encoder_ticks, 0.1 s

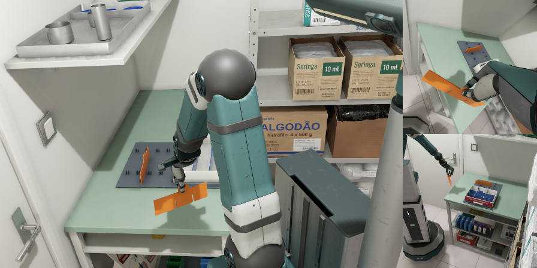R joints 87 10 133 8 0, 94 -423 181, -1 14 -99, 5 -99 -14, 0, tips 16 40 124, 19 52 126, 6 45 63. Torso joints 709. Base. Camera 286 456 920, -25 -81 -53, -94 34 -8
3043,2160,3557,2144,2048,0,16,40,124,19,52,126,6,45,63,709,0,0,2048

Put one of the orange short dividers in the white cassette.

3043,2161,3556,2144,2047,0,19,53,119,19,39,120,6,45,63,709,60,-3,1967
